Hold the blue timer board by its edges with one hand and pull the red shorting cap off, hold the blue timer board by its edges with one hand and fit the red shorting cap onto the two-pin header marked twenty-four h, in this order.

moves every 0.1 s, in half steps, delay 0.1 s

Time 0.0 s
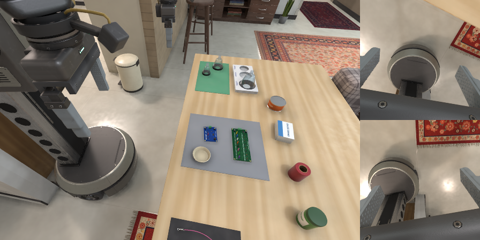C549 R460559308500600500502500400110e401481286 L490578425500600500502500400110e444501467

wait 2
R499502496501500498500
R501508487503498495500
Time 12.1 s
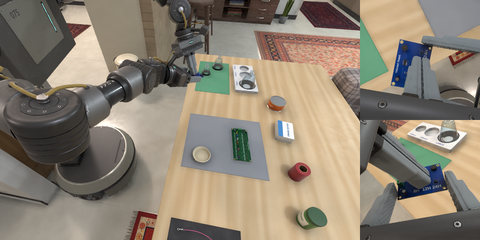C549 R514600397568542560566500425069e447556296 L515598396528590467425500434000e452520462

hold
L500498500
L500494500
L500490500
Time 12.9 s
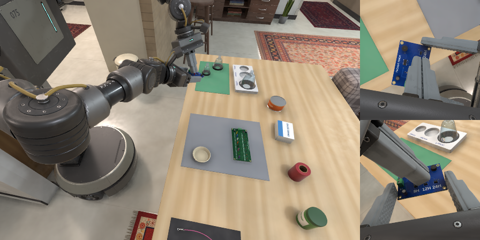C549 R514600397568542560566500425069e447556296 L515596396528590467425500434000e452519462

L511498489
L511502487
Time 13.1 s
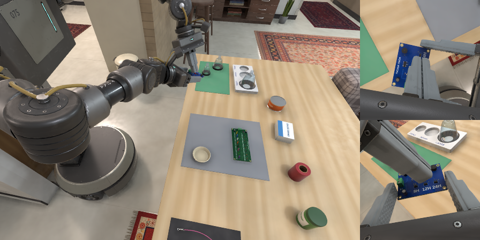C549 R514600397568542560566500425069e447556296 L517596394528590467425500434000e452520460

L508504490
hold
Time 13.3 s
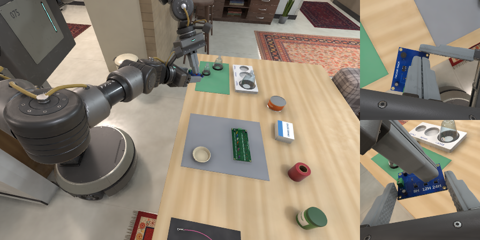C549 R514600397568542560566500425069e447556296 L517596393528590467425500434000e452521458

hold
hold
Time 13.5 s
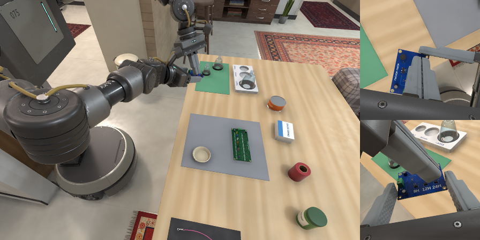C549 R514600398568542560566500425069e447556296 L517596393528590467425500434000e452521458

L500500500
L500502500
L500506500
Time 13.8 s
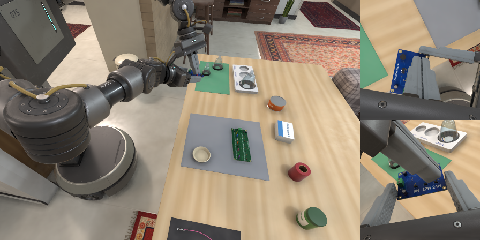C549 R514600397568542560566500425069e447556296 L518596393528590467425500434000e452521458

L500506500
L500506500
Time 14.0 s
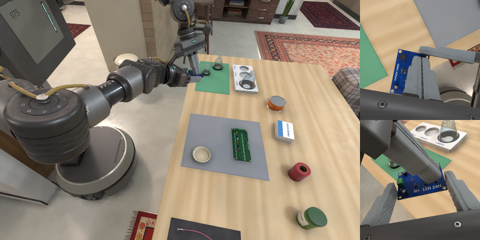C549 R514600397568542560566500425069e447556296 L518597393528590467425500434000e452521458

L500506500
L500508500
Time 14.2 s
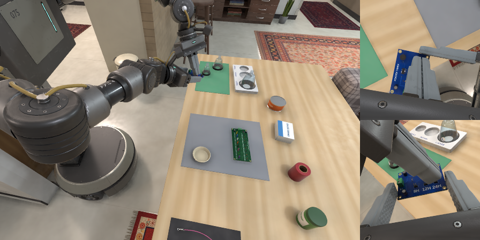C549 R514600397568543560566501425069e447556296 L518597393528590467425500434000e452522458

L500510500
L500510500
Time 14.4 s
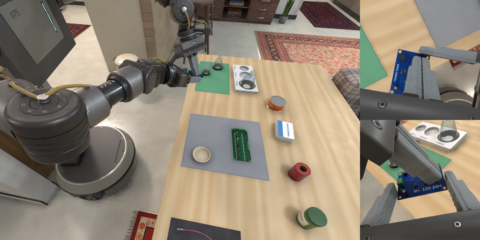C549 R514600397568543560566501425069e447556296 L518598393528590467425500434000e452522458

R501496502499500498500
L498506501
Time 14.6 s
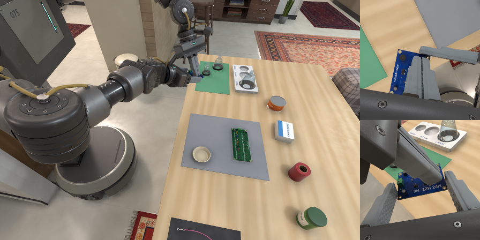C549 R514600397568543560566501425069e448556296 L518599393528590467425500434000e452522458

hold
hold
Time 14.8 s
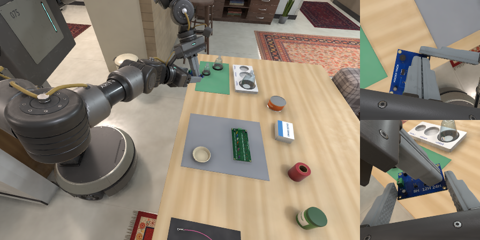C549 R514600398568543559566500424069e448556296 L518599393529590467425500434000e452522458

L498504499501500502513
hold
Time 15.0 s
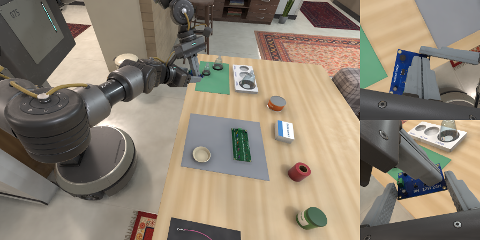C549 R514600398568543559566500424069e448556296 L518599393528590467425500434000e452522458

hold
L500502500500500500500
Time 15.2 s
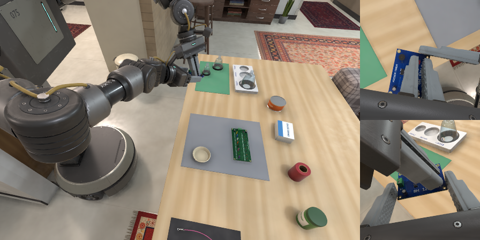C549 R515599398568542559566500425069e448556296 L517599393528590468425499434013e452523458

hold
R498502499
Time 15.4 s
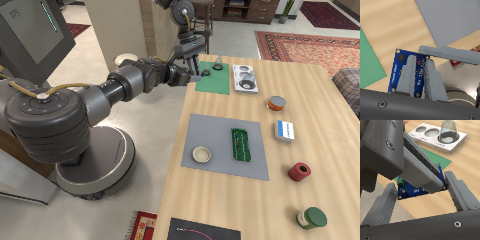C549 R514600398568542559566500425069e448556296 L518599393528590467425499434013e452523458

hold
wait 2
L500494500e496490501
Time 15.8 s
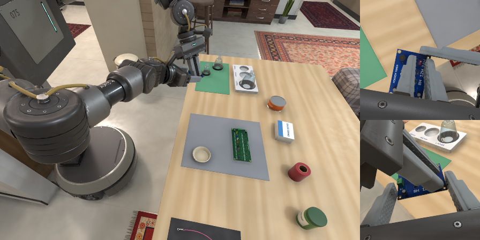C549 R514600397568542559566500425069e447556296 L518599393528590467425499434013e452523458

L499488502
L496476507
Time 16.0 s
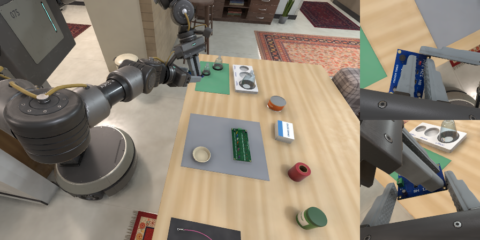C549 R514600397568542559566500425069e447556296 L517598393528590467425499434013e452521458

R499500498500502500500 L491466515
R504504491500506500500 L483454529498500499500
